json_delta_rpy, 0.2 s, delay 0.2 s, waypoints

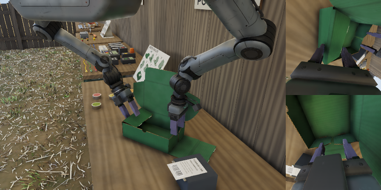R 340 -166 84, 0 0 -100, 100 -8 0, 62. L 335 62 96, -4 -55 -84, -7 -83 55, 56. Base. Camera -461 -436 611, 80 44 -40, 48 -88 -2

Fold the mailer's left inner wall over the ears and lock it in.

{"right": {"position": {"x": -4.2, "y": 0.7, "z": -7.5}, "rotation": {"roll": 0.0, "pitch": 0.8, "yaw": 0.2}, "grip": 0.67}, "left": {"position": {"x": -1.2, "y": 1.5, "z": -10.7}, "rotation": {"roll": 15.1, "pitch": -1.4, "yaw": -0.2}}, "base": {"forward": -0.1, "left": 0.1, "turn_left": 0.0}}
